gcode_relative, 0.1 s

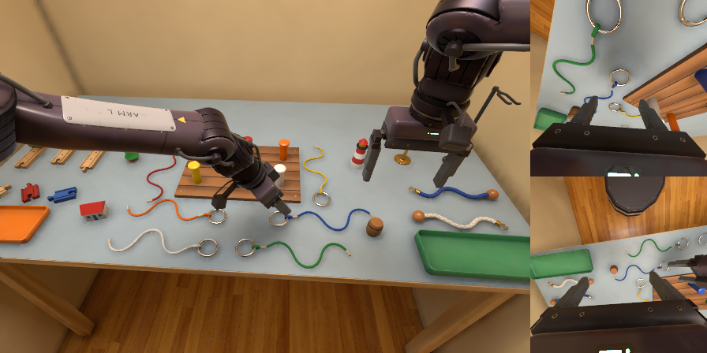R 513 -182 272, 0 0 -100, 0 100 0, 110. L 593 41 87, 28 -40 -87, 79 62 -3, 74. Camera 138 10 611, 71 9 -70, 13 -99 0

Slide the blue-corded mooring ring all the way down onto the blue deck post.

T2 G91 G1 X0.1 Y-0.3 Z-7.3 A0.1 B-0.2 C-0.6 S74.0
